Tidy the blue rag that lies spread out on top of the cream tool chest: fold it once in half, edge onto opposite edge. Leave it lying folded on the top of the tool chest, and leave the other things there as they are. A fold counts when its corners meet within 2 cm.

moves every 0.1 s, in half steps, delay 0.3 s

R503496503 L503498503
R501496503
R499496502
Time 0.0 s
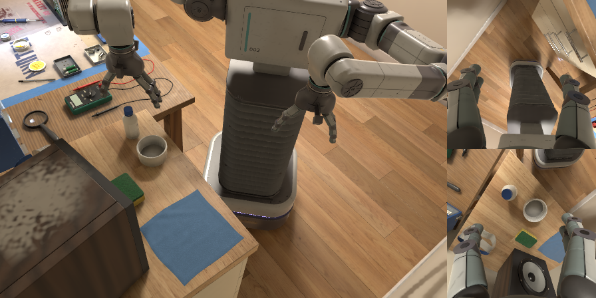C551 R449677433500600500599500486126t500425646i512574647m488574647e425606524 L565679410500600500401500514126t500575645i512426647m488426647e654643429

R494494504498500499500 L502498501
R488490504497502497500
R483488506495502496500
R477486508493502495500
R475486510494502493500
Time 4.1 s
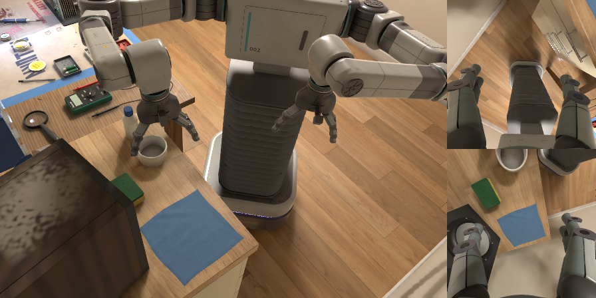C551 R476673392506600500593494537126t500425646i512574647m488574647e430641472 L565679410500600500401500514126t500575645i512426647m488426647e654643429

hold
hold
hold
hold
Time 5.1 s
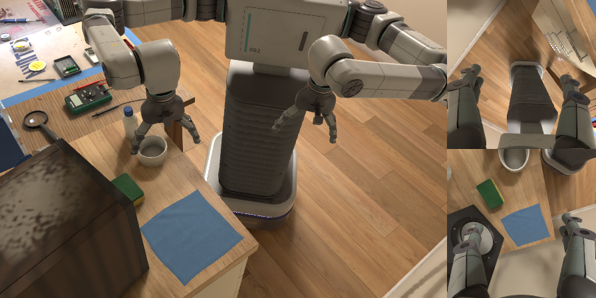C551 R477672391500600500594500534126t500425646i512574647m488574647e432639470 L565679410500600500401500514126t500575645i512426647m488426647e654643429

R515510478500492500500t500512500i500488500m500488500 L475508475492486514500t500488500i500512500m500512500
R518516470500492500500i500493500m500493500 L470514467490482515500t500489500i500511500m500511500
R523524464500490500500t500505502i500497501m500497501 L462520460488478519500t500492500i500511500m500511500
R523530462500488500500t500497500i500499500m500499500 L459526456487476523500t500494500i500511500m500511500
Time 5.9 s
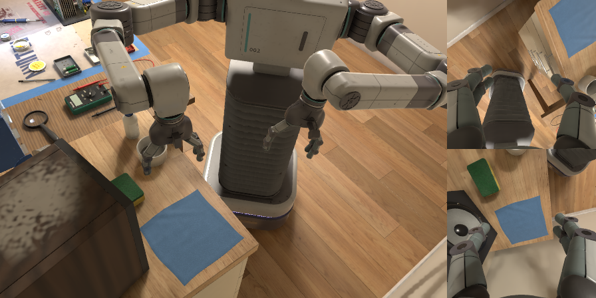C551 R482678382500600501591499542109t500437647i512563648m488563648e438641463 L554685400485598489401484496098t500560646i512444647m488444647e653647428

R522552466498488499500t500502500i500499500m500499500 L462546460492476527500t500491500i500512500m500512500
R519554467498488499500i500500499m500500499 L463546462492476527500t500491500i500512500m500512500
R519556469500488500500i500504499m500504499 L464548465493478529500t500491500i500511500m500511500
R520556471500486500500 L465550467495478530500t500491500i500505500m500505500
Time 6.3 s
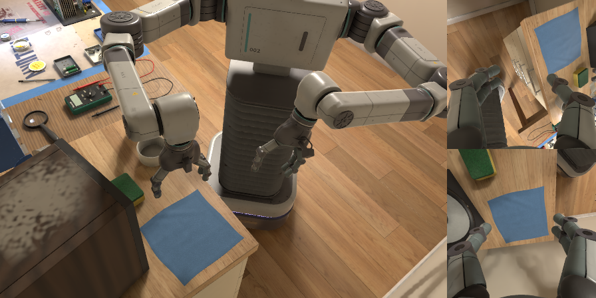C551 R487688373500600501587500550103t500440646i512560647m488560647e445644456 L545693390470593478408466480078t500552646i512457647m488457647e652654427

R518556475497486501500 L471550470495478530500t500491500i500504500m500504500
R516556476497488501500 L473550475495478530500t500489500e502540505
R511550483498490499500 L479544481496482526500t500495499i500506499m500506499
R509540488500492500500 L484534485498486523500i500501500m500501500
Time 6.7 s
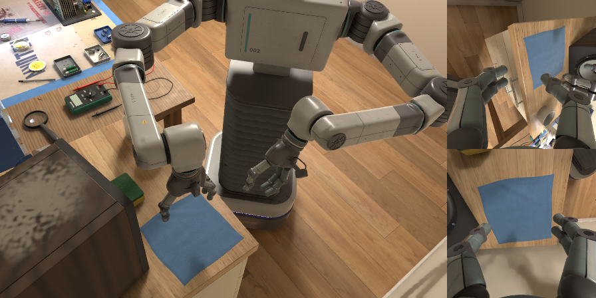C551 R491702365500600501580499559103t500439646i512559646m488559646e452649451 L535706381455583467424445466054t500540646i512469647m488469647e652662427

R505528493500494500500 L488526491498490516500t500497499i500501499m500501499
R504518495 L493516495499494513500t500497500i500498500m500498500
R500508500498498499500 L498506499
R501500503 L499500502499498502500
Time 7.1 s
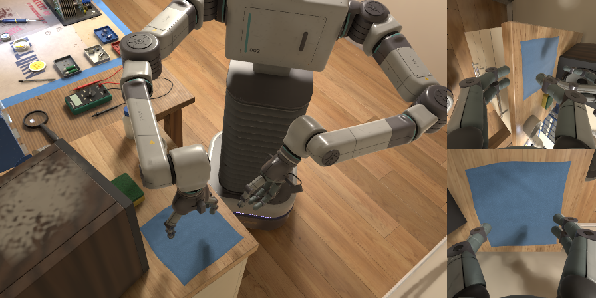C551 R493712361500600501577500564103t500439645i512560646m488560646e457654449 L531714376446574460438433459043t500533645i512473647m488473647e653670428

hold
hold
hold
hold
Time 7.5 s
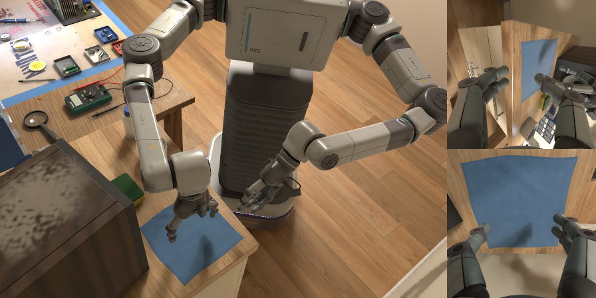C551 R494715360500600500575500566103t500439645i512560646m488560646e458656448 L530716375443571458444429457042t500530645i512471646m488471646e653673429

L501496503
hold
L501494503
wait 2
L501498503
R501506503
R501520503
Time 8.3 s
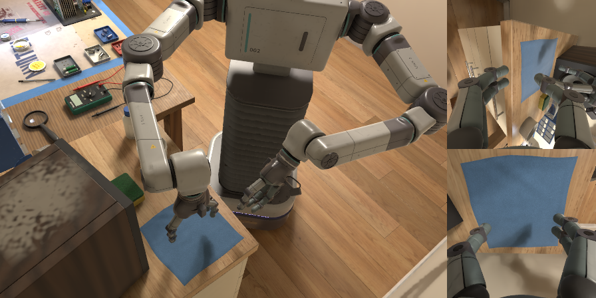C551 R494715360500600500575500566103t500439645i512560646m488560646e458655448 L530716375443571458444429458042t500530645i512471646m488471646e653672429

R500534504
R500542504
R501540503
R499526502
R500512504
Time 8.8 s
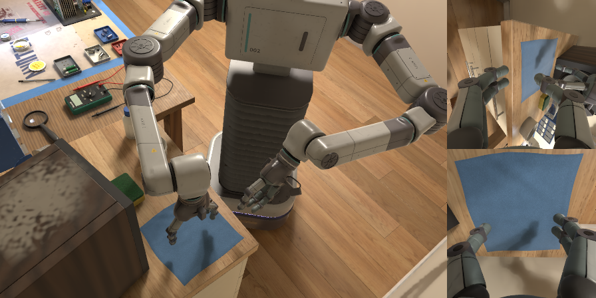C551 R494719360500600500575500566103t500439645i512560646m488560646e458657448 L530716375443571458444429457042t500530645i512471646m488471646e653672429

R503504508
R508502514499502502500
R510502523499504502500
R515502534500506500500
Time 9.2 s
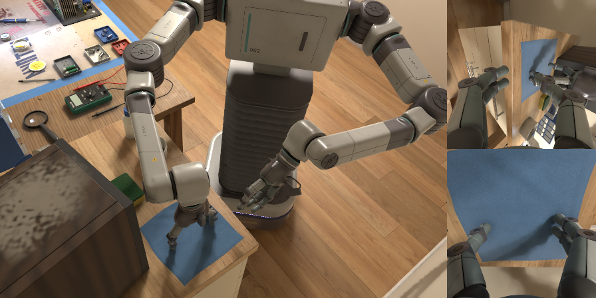C551 R494726360500600500575500566104t500439645i512560646m488560646e458660448 L530716375443571458444429457042t500530645i512471646m488471646e653672429

R521502547500508500500
R524502548499508502500
R521502540501508503500i500501501m500501501
R514502529
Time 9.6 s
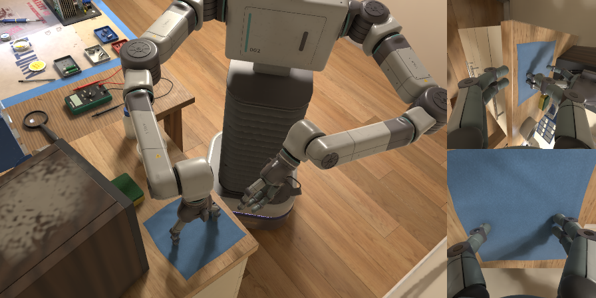C551 R496726364500600500577500564104t500439645i512560646m488560646e455660450 L530716375443571458444429457042t500530645i512471646m488471646e653672429

R508502518500502500500
R503494510
R502482507m500499500
R500458504
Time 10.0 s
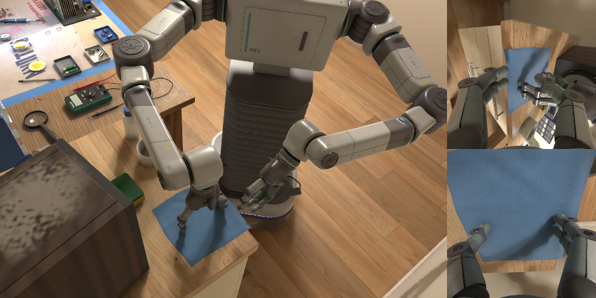C551 R500726372500600500580500560104t500439645i512561647m488561647e451660452 L530716375443571458444429458042t500530645i512471646m488471646e653672429

R501434503
R501438503i500499499
R501466503
hold
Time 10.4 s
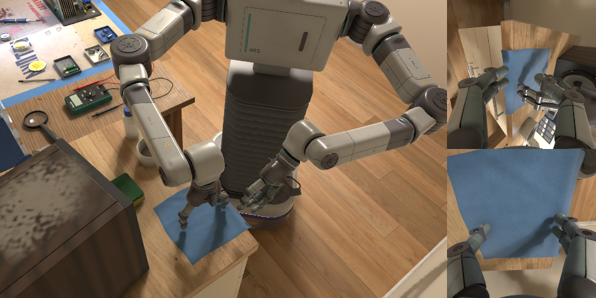C551 R500722373500600500580500559104t500439645i512561647m488560647e450659453 L530716375443571458444429457042t500530645i512471646m488471646e653672429

hold
hold
R507494516493498506500t500505500i500494500m500496499
R512490530487496512500t500511500i500488500m500490499e485482511
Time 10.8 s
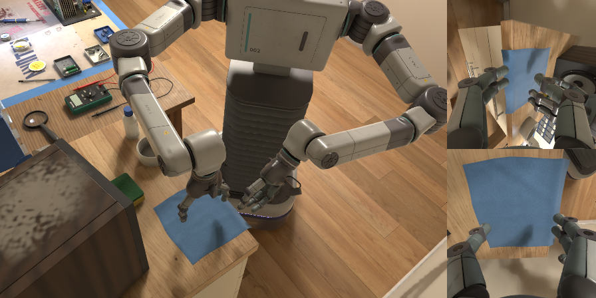C551 R500714373500600500580500559104t500439645i512560646m488560647e450656453 L530716375443571458444429458042t500530645i512471646m488471646e653672429

R518488543480494518500t500511500i500487500m500489500
R521488551479492522500t500509500i500487500m500487500
R522492554479492522500t500505500i500487500m500487500
R522492549478492524500t500504500i500487500m500488500
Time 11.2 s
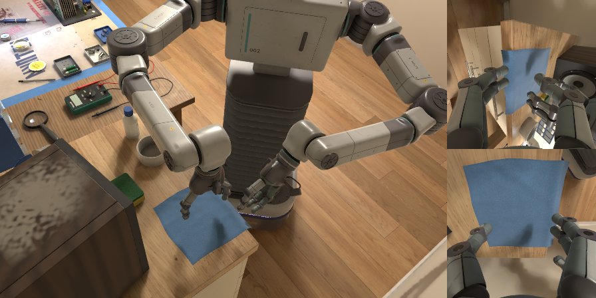C551 R502714375496600495579506560095t500443645i512555646m488556646e447654454 L530716375443571458444429457042t500530645i512471646m488471646e653672429

R520496548478492524500t500505500i500488500m500488500
R522496549478492524500t500508500i500490500m500488500
R521502547478492524500t500509500i500495500m500495500
R520504542479492526500t500510500i500496500m500495500
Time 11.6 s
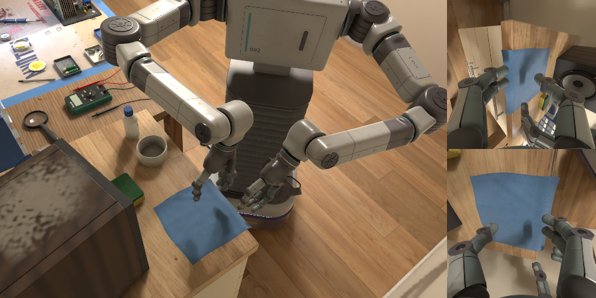C551 R506712385481596478573529562071t500452645i512539646m488541646e444648457 L530716375443571458444429458042t500530645i512471646m488471646e653672429

R517510539479492526500t500508500i500500501m500499500
R514512535479492526500t500506499i500494499m500493499
R512516530482494525500t500501500i500499500m500498500
R510520523483494521500t500502500m500499500e538496478 L499500502
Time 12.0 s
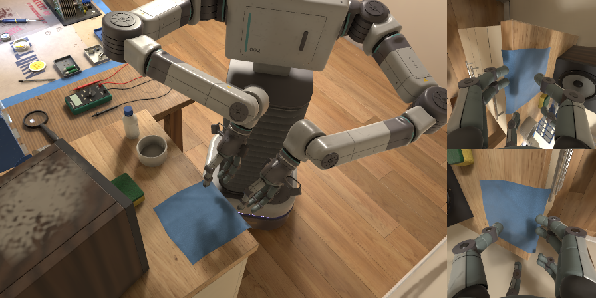C551 R509713393468587463563549560055t500460645i512531646m488532647e446645456 L530716375443571458444429458042t500530645i512471646m488471646e653672429

R506534513t500510498i500494499m500494499e530506484 L500522500
R500546506496500505500t500502500i500501500m500501500e513520488 L498546499
R494552500t500503500i500498500m500498500e508530490 L494556498
R491552496t500498501i500503501m500503501 L491554496
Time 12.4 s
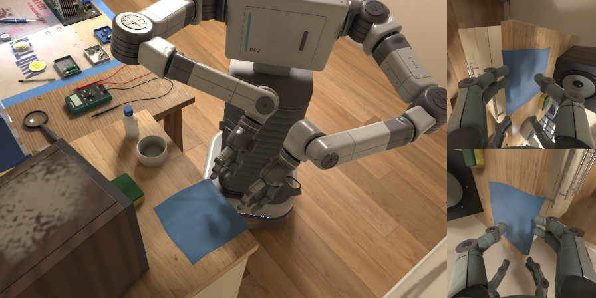C551 R512716400454572448548569554045t500466645i512528646m488528646e453643452 L530716375443571458444429457042t500530645i512471646m488471646e653672429

R487534491 L488532493
R484520492 L485518490
R481504488 L481504488
R479496488i500501500m500501500 L479496488
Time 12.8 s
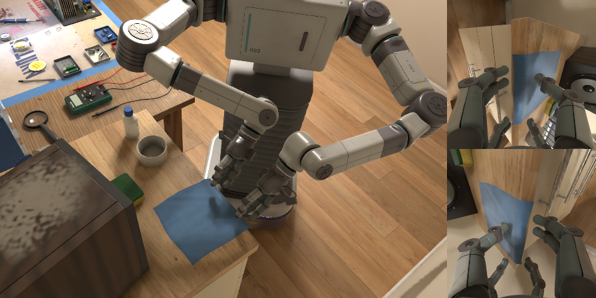C551 R511726400452570447546571553039t500470645i512527646m488527646e455648450 L530726375443571458444429457042t500530645i512471646m488471646e651677429

R484484492 L486484492
R493474497 L493472497
R498464499 L498464499
R500462500 L499462502
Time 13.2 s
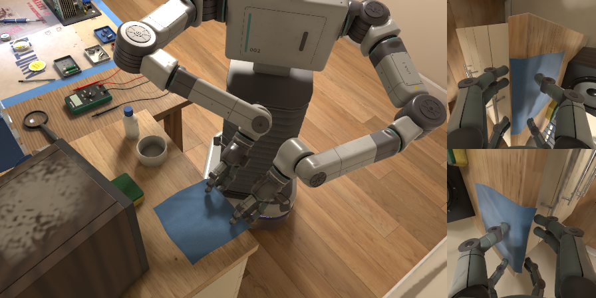C551 R507730397453570447547571553041t500470645i512528647m488528647e453649451 L526730371443571458444429457042t500530645i512471646m488471646e647679428

R500468500 L499468502
R497476501 L496476499
R494484498 L494484498
R494488498 L494488498
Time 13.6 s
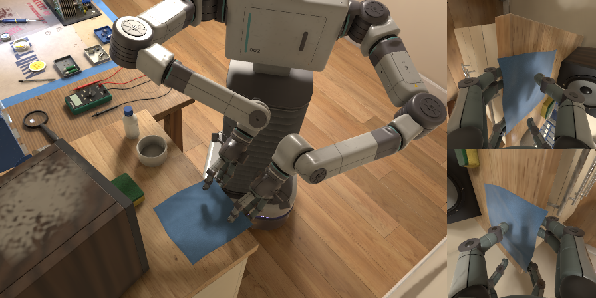C551 R506724396453570447547571553042t500470645i512529647m488529647e451646453 L524724371443571458444429458042t500530645i512471646m488471646e646676427

R496492499
hold
hold
hold
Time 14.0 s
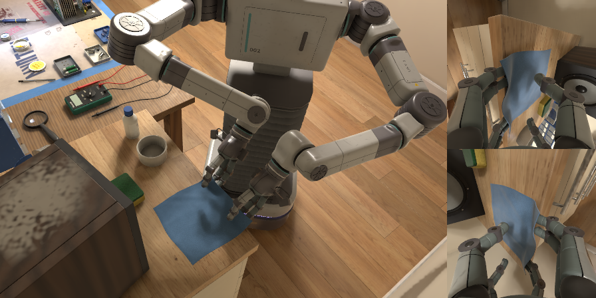C551 R505720396453570447547571553042t500470645i512529647m488529647e450644453 L523720370443571458444429457042t500530645i512471646m488471646e645675427

Rt500504500i500495500m500495500 Lt500495500i500505500m500505500
hold
Rt500504500i500495500m500495500 Lt500495500
Rt500504500i500495500m500495500 Lt500495500i500505500m500505500
Rt500504500i500495500m500495500 Lt500495500i500505500m500505500
Rt500504500i500495500m500495500 Lt500495500
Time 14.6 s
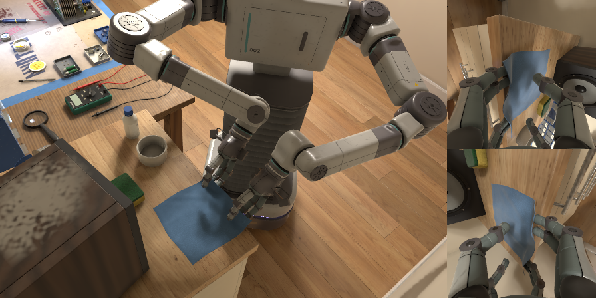C551 R505720395453570447547571553037t500473645i512526647m488526647e449644454 L523720370443571458444429458036t500527645i512474646m488474646e645675427

Rt500504500i500495500m500495500 Lt500495500i500505500m500505500
Rt500504500i500495500m500495500 Lt500495500i500505500m500505500
Rt500504500i500495500m500495500 Lt500496500
Rt500504500i500494500m500495500 Lt500496500i500505500m500505500
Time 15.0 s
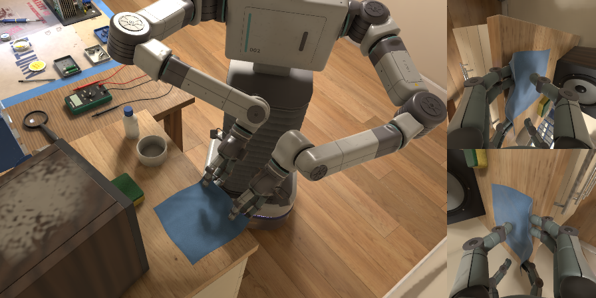C551 R505720395453570447547571553027t500477645i512521647m488521647e449644454 L523720370443571458444429457025t500521645i512479646m488479646e645675427

Rt500504501i500494500m500495500 Lt500496500i500505500m500505500
Rt500504501i500494500m500495500 Lt500496500i500505500m500505500
Rt500505500i500494500m500495500 Lt500496500i500505500m500505500
Rt500506500i500494500m500494500 Lt500496500i500505500m500505500
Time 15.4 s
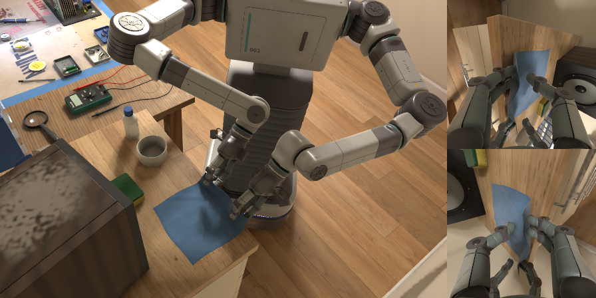C551 R505720395453570447547571553018t500481645i512516647m488516647e449644454 L523720370443571458444429457016t500517645i512484646m488483646e645675427

Rt500506500i500494500m500494500 Lt500496500i500505500m500505500
Rt500505500i500494500m500494500 Lt500496500i500505500m500505500
Rt500506500i500494500m500494500 Lt500496500i500505500m500505500
Rt500506500m500494500 Lt500496500i500505500m500505500
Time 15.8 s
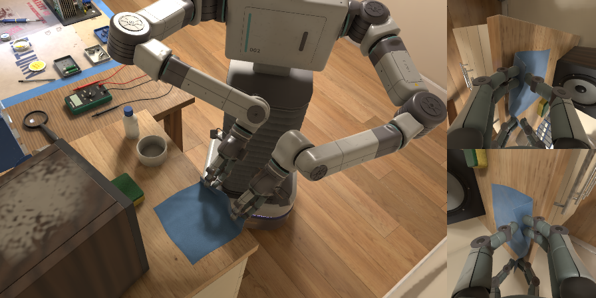C551 R505720395453570447547571553005t500487646i512508647m488509647e449644454 L523720370443571458444429457005t500512645i512490647m488490647e645675427

Rt500506499i500496499 Lt500495500i500505500m500505500
Rt500504498i500495498m500496498 Lt500495500i500505500m500506500
Rt500508497i500492497m500493497 Lt500494499i500505499m500505499
Rt500511495i500490496m500491496 Lt500494498i500506498m500505498
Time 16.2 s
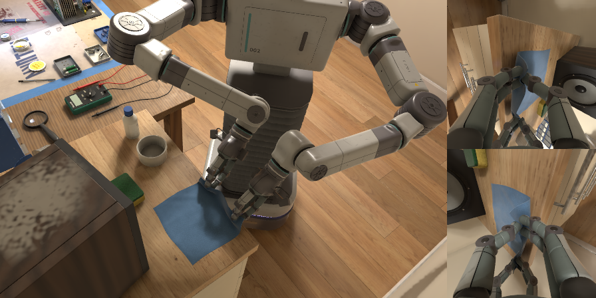C551 R505720395453570447547571553000t500491647i512504648m488504648e449644454 L523720370443571458444429457000t500508646i512495647m488494647e645675427

Rt500513494i500490495m500490495 Lt500490495i500509496m500509496
Ri500490495 Lt500487494i500511495m500511495
R498490499501500498500 L499490502t500488494
R493480495503500497500m500491496 L496480499
R481468488507504492500 L484468492
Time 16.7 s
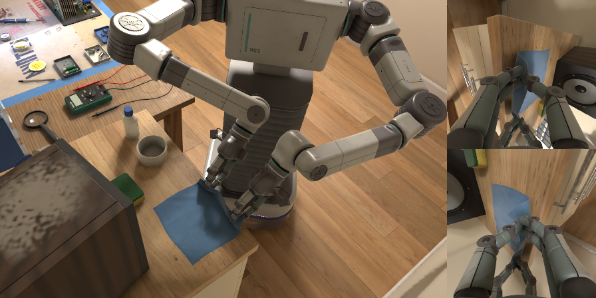C551 R505720395453570447547571553000t500493647i512503648m488503647e449644454 L523720370443571458444429457000t500507647i512496648m488496648e645675427

R464458476513508484500e469486525 L469462480e462480487
R453460467517512479500 L458464471
R450470463519514477500 L453472467
R450488463521514478500 L453488467
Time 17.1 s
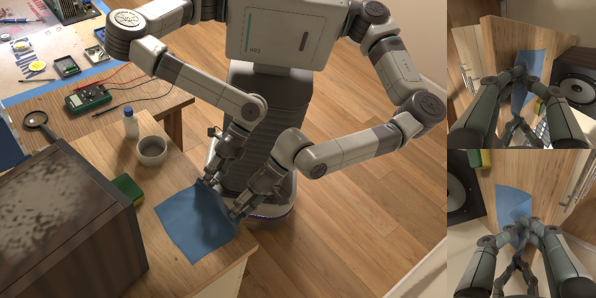C551 R504717394454573449549568554000t500493646i512503648m488503647e447643455 L522717369443571458444429457000t500507647i512496648m488496648e644674426

R448494458521514478500 L452496464
R446508458519512479500 L450510463
R447520460517512483500 L449520465
R455530467511508487500 L458528471
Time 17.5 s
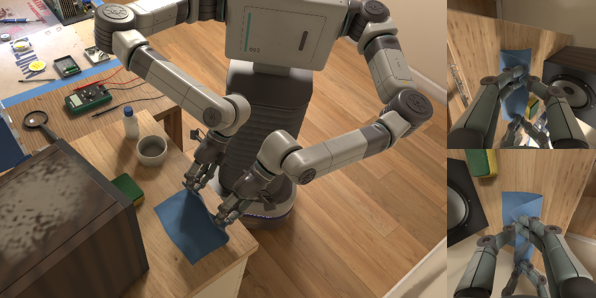C551 R492711385464587467566549557000t500493646i512502648m488503647e440643461 L511712361443571458443429457000t500507647i512496648m488496648e632671423

R466532476 L468530477
R478530485 L480530484
R490520492499500502500 L490522494
R495512496 L497514497
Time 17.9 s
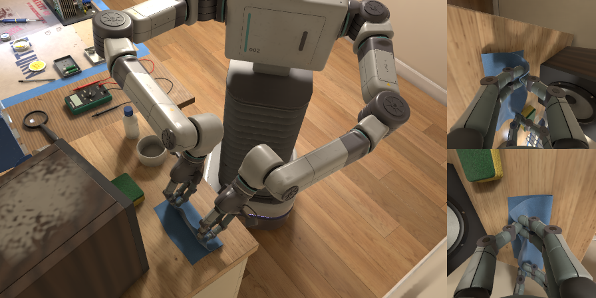C551 R481717377473594479575534557000t500493646i512502647m488502647e438648462 L501717353444571458443430457000t500507647i512496648m488496648e618673423

R500504500
hold
R501496503500500500500
hold
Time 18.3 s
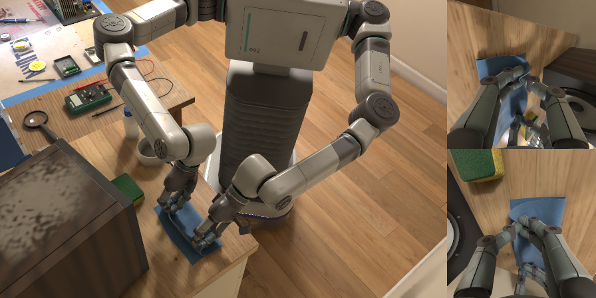C551 R479721375472594479575535557000t500493646i512502647m488502647e438650461 L498722351443571458443429457000t500507647i512496648m488496648e613675424

L503496503
R504496501
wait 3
Rt500510495i500493496m500493496 Lt500490495i500508496m500508496
Rt500502497i500501498m500501498 Lt500498497i500500497m500500497
Rt500494499i500510499m500510499 Lt500507499i500491499m500492499
Rt500491500i500513500m500513500 Lt500510499i500488499m500489499
Rt500490500i500513500m500513500 Lt500511500i500488500m500488500
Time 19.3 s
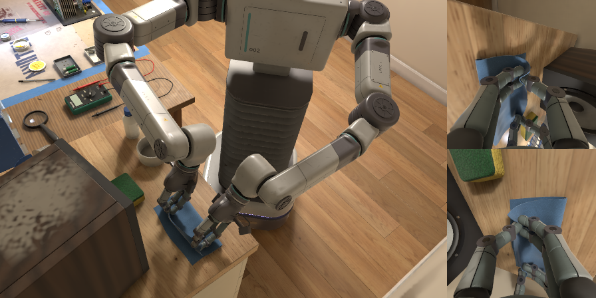C551 R479722375472594479575535557000t500493646i512502647m488502647e438650461 L498722351443571458444429458000t500507647i512496648m488496648e613675424

Rt500494500i500507500m500507500 Lt500506500i500493500m500493500
Rt500498500 Li500498500m500497500
hold
R498496499m500499500 L498496499
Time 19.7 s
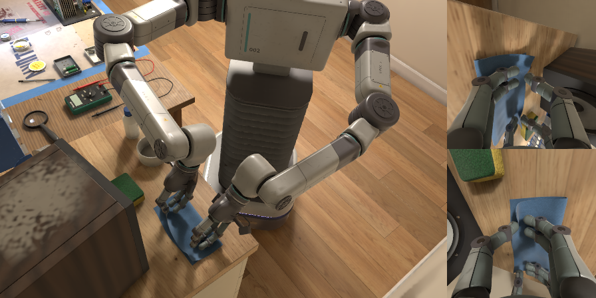C551 R479722375472594479575535557011t500485646i512513647m488513646e438650461 L498722351443571458444429458011t500515645i512487646m488487646e613675424

R492496493 L491496495
R482496486 L483496489
R475496482 L477496482
R473492481 L473492481
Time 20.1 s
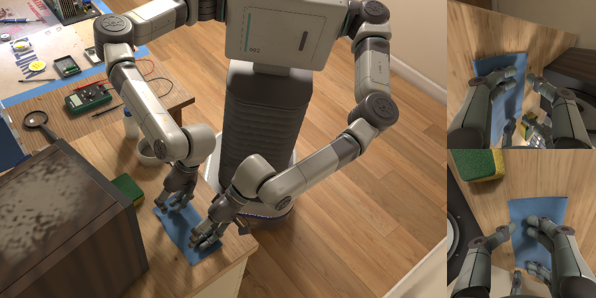C551 R478721375472594479575535557016t500483646i512516646m488516646e438650461 L497722351443571458443429458016t500517645i512484646m488484646e612675424

R475488482 L474486484
R480476486 L479476488
R485462490 L487462491
R494444498 L496444499
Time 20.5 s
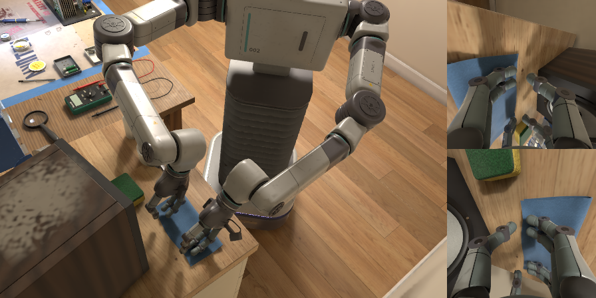C551 R473721371472594480575534557015t500483646i512516646m488515646e438651461 L493722347443571458443429457016t500517645i512485646m488484646e604675426

R508426507 L510424506
R525414518e506464500 L525414518
R542414529 L542414529
R545430533 L545430534
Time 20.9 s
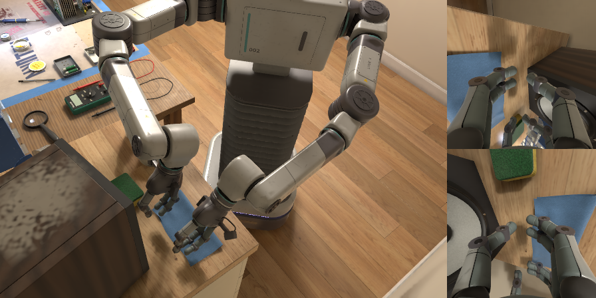C551 R470713369472594479575534557015t500483646i512516646m488515646e438649462 L489713345443571458444429458016t500517645i512485646m488484646e598671426

R535456526 L534456528
R520478516 L521478517
R508490507 L508490507
R503496503
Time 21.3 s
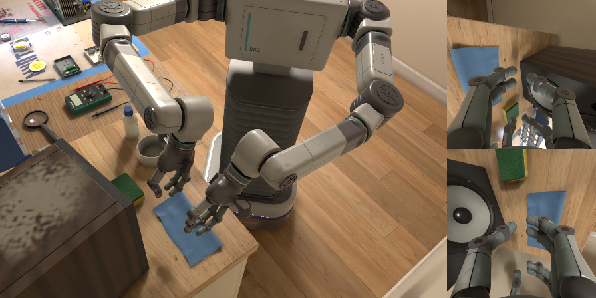C551 R477697374472594479575535557015t500483646i512516646m488515646e438641463 L497697350443570457444429458016t500517645i512485646m488484646e610664423

hold
hold
hold
hold
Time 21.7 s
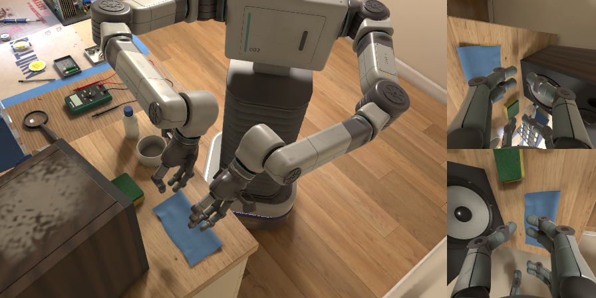C551 R479695375472594479575535557015t500483646i512516646m488515646e438640463 L498696351443571458444429457016t500517645i512485646m488484646e613663422

L505496504
hold
L506496502
hold
hold
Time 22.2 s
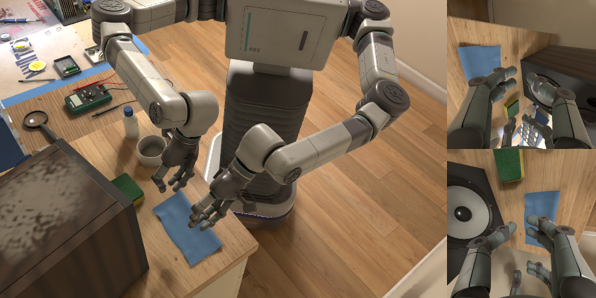C551 R479695375472594479575535557015t500483646i512516646m488515646e438640463 L498696351443571458444429458016t500517645i512485646m488484646e614663422

hold
hold
hold
hold
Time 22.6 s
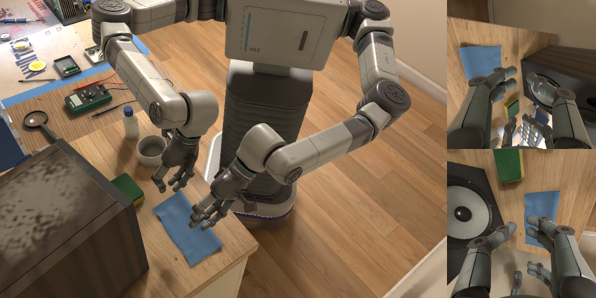C551 R479695375472594479575535557015t500483646i512516646m488515646e438640463 L498696351443571458444429458016t500517645i512485646m488484646e614663422

hold
hold
hold
hold
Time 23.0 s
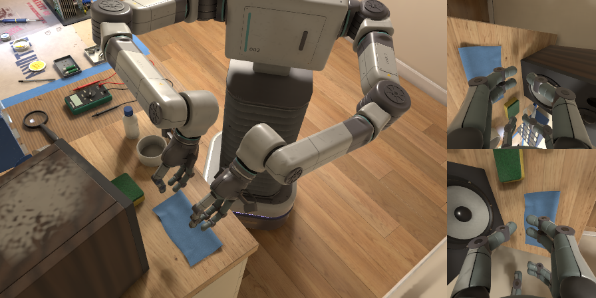C551 R479695375472594479575535557015t500483646i512516646m488515646e438640463 L498696351443571458444429458016t500517645i512485646m488484646e614663422

hold
hold
hold
hold
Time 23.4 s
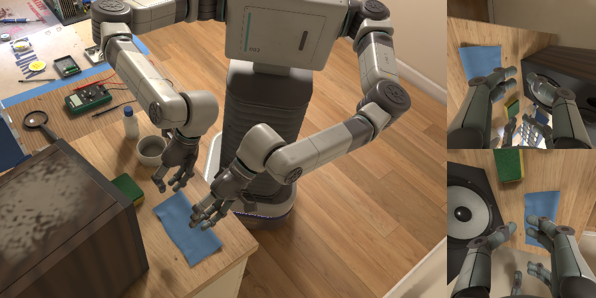C551 R479695375472594479575535557015t500483646i512516646m488515646e438640463 L498696351443571458444429458016t500517645i512485646m488484646e614663422

done
